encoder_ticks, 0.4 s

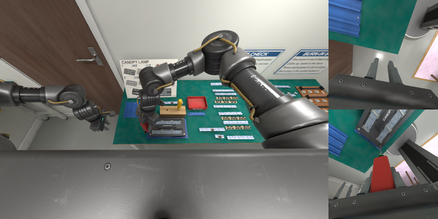R joints 87 -9 -108 101 -58 4 55, 322 98 217, -25 18 -95, -59 -81 0, 42. L joints 80 55 -118 123 -61 -24 -116, 351 350 141, 0 0 -100, -100 -1 0, 27. Torso joints 865. Base. Camera 115 1 782, 48 0 -88, 0 -100 0
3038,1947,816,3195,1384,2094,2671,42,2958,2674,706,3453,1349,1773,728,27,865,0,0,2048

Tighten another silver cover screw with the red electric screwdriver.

3019,1946,795,3179,1398,2081,2653,32,2951,2672,705,3447,1356,1769,723,27,869,0,0,2048
